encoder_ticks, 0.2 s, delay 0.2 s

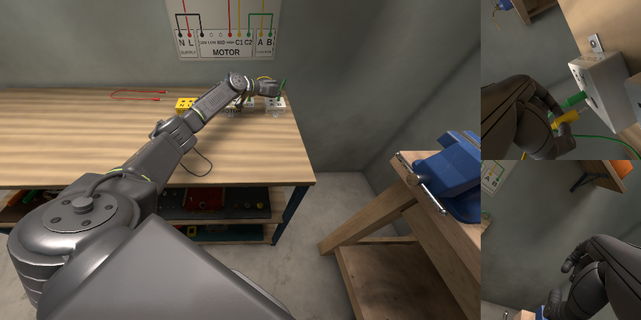R joints 139 55 -100 121 -99 66 -121, 483 -140 344, 37 10 -92, 89 24 39, 13, tips 14 21 90, 14 58 91, 5 37 62, -8 34 55, -18 33 50. L joints 61 35 -43 52 106 -34 -132, 777 293 79, 94 11 -33, -11 99 0, 2, tips 15 -28 90, 15 -47 92, 5 -39 52, -9 -37 46, -19 -35 43. Torso joints 584. Base. Head 32 50. Camera 119 41 450, 54 34 -77, 53 -85 0
3634,2675,911,3425,922,2796,666,13,14,21,90,14,58,91,5,37,62,-8,34,55,-18,33,50,2745,2450,1556,2637,3250,1657,543,2,15,-28,90,15,-47,92,5,-39,52,-9,-37,46,-19,-35,43,584,0,0,2048,2415,2617

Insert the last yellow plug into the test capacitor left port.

3634,2675,911,3425,922,2796,666,13,14,21,90,14,58,92,5,37,62,-8,34,55,-18,33,50,2737,2443,1563,2629,3254,1658,528,0,17,-40,84,19,-35,84,5,-39,52,-9,-37,46,-19,-35,43,584,0,0,2048,2414,2617
